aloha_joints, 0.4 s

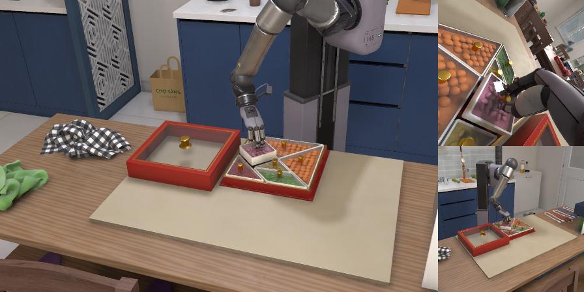R joints 147 52 -85 120 -75 65 21, 123 -492 90, 5 0 -100, 92 -40 5, 7, tips 12 27 105, 21 46 106, 5 47 105, -8 36 47. Torso joints 799. Base. Camera 1122 -1307 852, -71 48 -51, 59 81 -6
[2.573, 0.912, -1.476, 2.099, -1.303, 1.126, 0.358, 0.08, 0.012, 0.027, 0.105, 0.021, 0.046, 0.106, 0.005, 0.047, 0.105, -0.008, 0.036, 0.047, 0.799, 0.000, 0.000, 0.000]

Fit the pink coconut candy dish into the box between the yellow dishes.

[2.569, 0.978, -1.440, 2.066, -1.269, 1.106, 0.313, 0.00, 0.015, 0.036, 0.102, 0.019, 0.040, 0.103, 0.005, 0.044, 0.103, -0.008, 0.037, 0.046, 0.799, 0.000, 0.000, 0.000]
